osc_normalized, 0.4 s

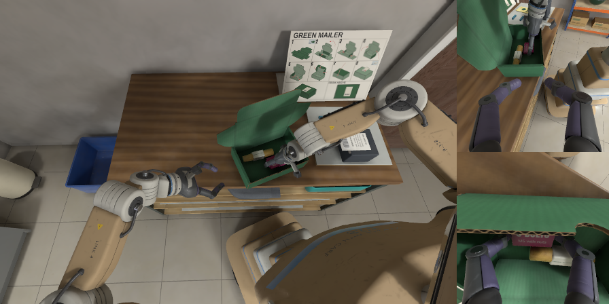R 414 -83 20, 23 0 -97, 2 100 0, 69, tips 0 -43 146, 0 42 147. L 394 187 179, 1 -79 -62, -100 -1 0, 40, tips 0 29 146, 0 -28 147. Base. Camera 193 235 810, 39 -17 -91, -39 -92 0

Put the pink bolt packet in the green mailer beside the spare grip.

[-0.061, 0.004, -0.002, 0.000, 0.000, 0.000, 0.14, 0.000, -0.053, 0.007, 0.000, 0.076, 0.015, 0.000, 0.000, 0.000, 0.000, 0.000, 0.000, 0.36, 0.000, 0.000, 0.000, 0.000, 0.000, 0.000, 0.000, 0.000, 0.000]
